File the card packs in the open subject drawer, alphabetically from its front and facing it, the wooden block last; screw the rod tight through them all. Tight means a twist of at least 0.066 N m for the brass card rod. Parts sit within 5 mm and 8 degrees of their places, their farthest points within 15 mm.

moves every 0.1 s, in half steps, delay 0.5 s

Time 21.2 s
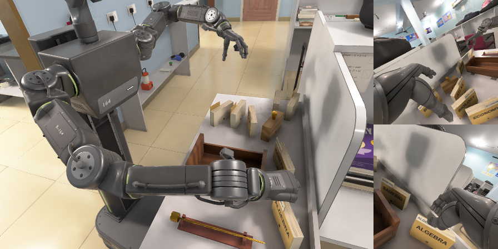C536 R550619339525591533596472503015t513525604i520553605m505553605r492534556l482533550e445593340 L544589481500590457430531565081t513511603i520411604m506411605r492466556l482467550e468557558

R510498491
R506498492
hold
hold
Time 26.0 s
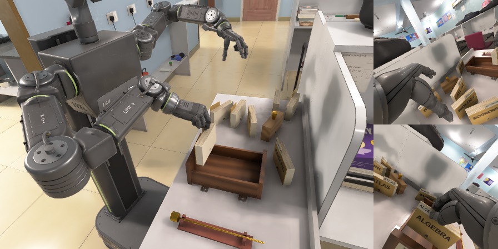C536 R508609393535593509590469471000t513536604i519545605m506543606r492536547l482535542e435579329 L544589480500590457430531565081t513511603i520411604m506411605r492466556l482467550e468557558

R491516511t504536476e510492505
R498510513e515490508
R499506511e515484508
R500506506502500499500e510486505
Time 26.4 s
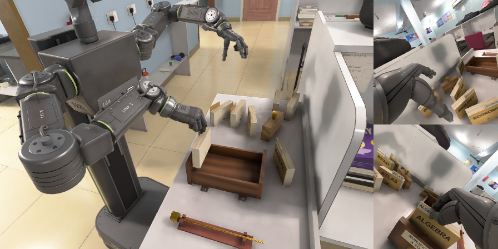C536 R504613394531595507593471478000t513536604i519545605m506543606r492536547l482535542e435575328 L544589480500591457430531565081t513511603i520411604m506411605r492466556l482467550e468557558

R498508501506500498500e500488500
R495510497e494494495
R494510493508500498500e489500493
R493512492508500498500e485508492
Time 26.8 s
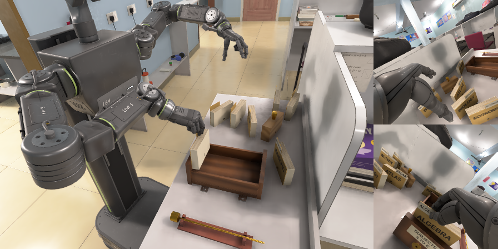C536 R503616396531595507593472478000t513536604i519545605m506543606r492536547l482535542e436572329 L544589480500591457430531565081t513511603i520411604m506411605r492466556l482467550e468556558

R495514489508500498500e482510489
R494516487508500498500
R495512489
R494506493
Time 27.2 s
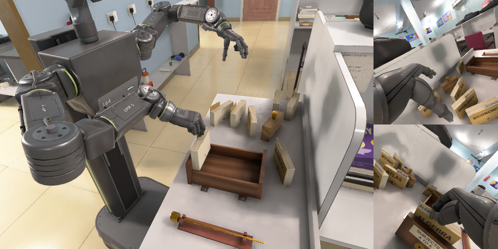C536 R503618396531595509593471478000t513536604i519545605m506543606r492536547l482535542e437570329 L544589480500590457430531565081t513511603i520411604m506411605r492466556l482467550e468556558

hold
hold
Rt503535476
hold
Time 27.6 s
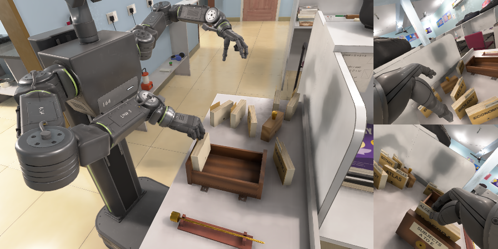C536 R503621395533594514593471476000t513536604i519545605m506543606r492536547l482535542e434572327 L544589480500590457430531565081t513511603i520411604m506411605r492466556l482467550e468556558

R498504499501500504500
R498514499503500510500
R499522498503500512500t501520490i498490495m498488493
R499524498503500510500t500499500i500499500m500499500
R498520499i500501500m500501500
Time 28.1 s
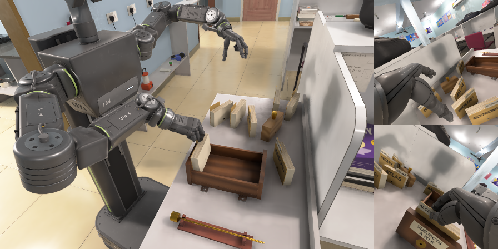C536 R503621394533593514593471476000t513536604i519545605m506543606r492536547l482535542e433573327 L544589480500590457430531565081t513511603i520411604m506411605r492466556l482467550e468556558

Rt500499500i500502500m499501500
Rt500499499i500502499m500502499
Rt499497500i500502500m499501499
Rt499490501i500508500m500509498r500500502l500499503
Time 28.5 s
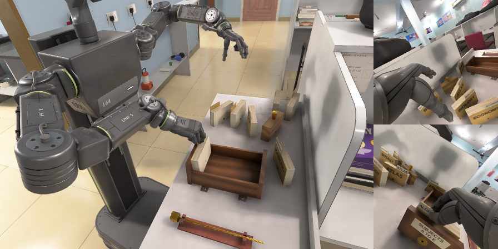C536 R503624394528595516594476476000t513535604i519545605m507543606r492536547l482535542e433573327 L544589480500591457430531565081t513511603i520411604m506411605r492466556l482467550e468556558

Rt499488501i500509500m500510498r500499503
Rt499486502i501505500m500506499r500498506l501498505
R496500501t499486502i501499500r500500504l500499502 L497498497t500497501i500505501m500503500
R496484501t498485503m499499501r500500502l500500501 L500504485500494500500t500492501i500511501m500508500
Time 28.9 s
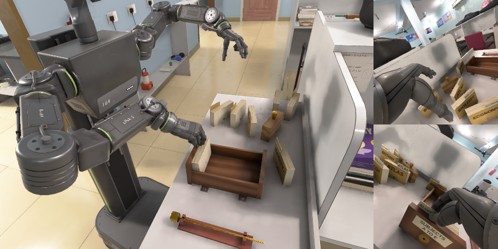C536 R503625394527595516594477476000t514535603i519549605m506547606r492536547l482535542e433574327 L544589480500590457431531565081t513511603i520411604m506411605r492466556l482467550e468556558

R496464499t498486503r500500502l500500501 L504514472499488502500t500488501i500514501m500512500
R494436493502502501500t499489502 L510528449500480506500t500488500i500512500m500512500
R490416480t500503500m500499500e473440485 L515540431500472508500t500489500i500511500m500512500
R479422450504504501500t501508500r500500502l501500502e440442474 L518548413499466511500t500488500i500511500m500512500
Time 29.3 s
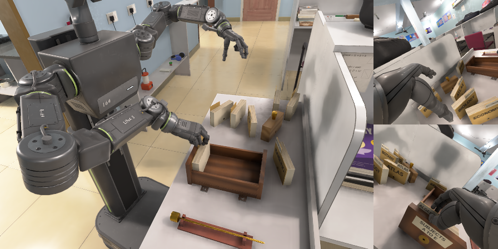C536 R503625394527595516594477476012t513531602i520556605m506555604r492534552l482533547e433574327 L544589480500590457430531565081t513510603i520411604m506411605r492466556l482467550e468556558

R467440418506506500500t501508499 L517552403497466511500t500486500i500511500m500512500
R459460391509510502500 L517554397495464512500t500488500i500512500m500512500
R454472378509512502500l500500501 L522552398495460510500t500490500i500506500m500512500
R452480374509512502500 L526552398496456507500t500492500i500506500m500505500
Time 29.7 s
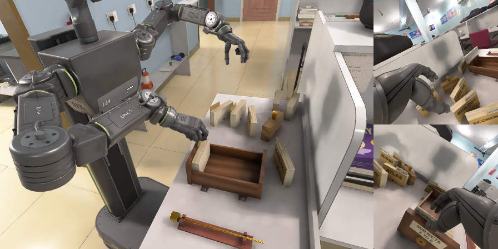C536 R502618394527595516594478475025t512516605i520554605m505554605r492534554l482533548e433571327 L545593475502591458425529559059t513497605i520428606m505424605r492466556l482467550e471554557

R452482372509512502500e356502484 L529552400496456507500t500496500m500505500e601678420
R451482370511512501500e361502495 L525556407496460507500t500500499i500502500m500501500
R451480370511512501500 L517556418498466507500t500494498i500505498m500505498r500500499l500500499
R451482370511512501500 L508554443500476506500t500499500i500501500m500501500r500500499
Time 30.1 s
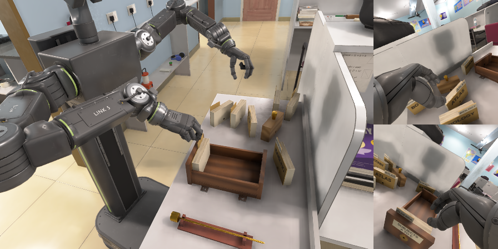C536 R497609379527594519593480470016t513525604i520554605m505554605r492534556l483533550e418564321 L548603458502591458412522543029t513482605i520442606m505440605r492466556l482467550e485555551

R450482373509512502500 L504546470t500497500i500502500m500502500
R450480373509512502500 L501530489t501491498i499504499m500505499r500500498l500500499
R451480375509510502500 Lt500500501i500499500m500499500r500500501l500500501
R454482378509510502500 Lr500500501
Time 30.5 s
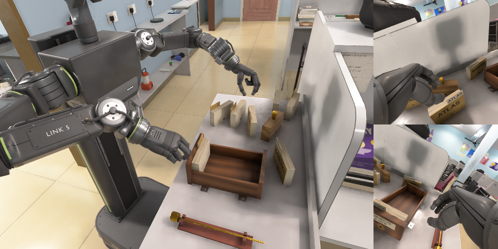C536 R489605358527593523591482462016t513525604i520554605m505554605r492534556l482533550e393564317 L554612442507590457404518520019t513477604i520446606m505445605r492466556l482467550e502583540

R457484383509510502500 Lt499505501m500497501
R465486404507510502500
R473490431
R485494463
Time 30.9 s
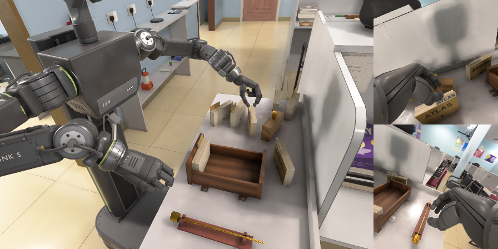C536 R481602335528592526588486455016t513525604i520554605m505554605r492534556l482533550e375567320 L554620436509590458402515513008t513470603i519450605m505450604r492466554l482467549e507594531

R491496484500502500500
hold
hold
hold
